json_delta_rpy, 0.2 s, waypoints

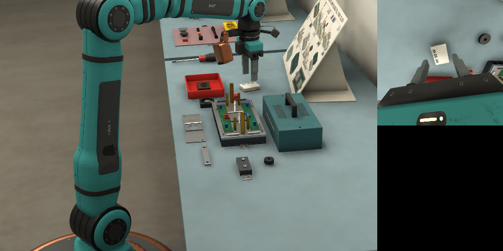R 670 195 55, 0 0 -100, -10 -99 0, 58. Base. Camera -268 -1447 782, 36 83 -43, 91 -42 -5

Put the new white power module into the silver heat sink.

{"arm": {"position": {"x": 1.7, "y": -1.4, "z": -18.2}, "rotation": {"roll": 0.0, "pitch": 0.0, "yaw": -0.1}}, "base": {"forward": 0.0, "left": 0.1, "turn_left": 0.0}}
